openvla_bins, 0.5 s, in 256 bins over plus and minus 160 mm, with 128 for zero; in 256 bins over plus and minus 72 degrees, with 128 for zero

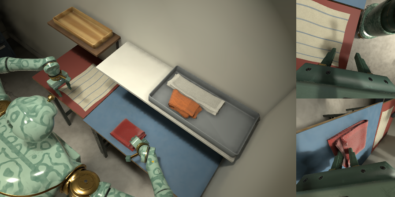R -74 235 1199, -36 -13 92, -60 -73 -34, 20. L -492 -44 1279, 6 62 78, -62 64 -46, 60. Base. Camera 1960, 5 -54 -84

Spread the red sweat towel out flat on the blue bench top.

154 144 116 125 129 127 46 128 128 128 128 128 128 138 128 128 128
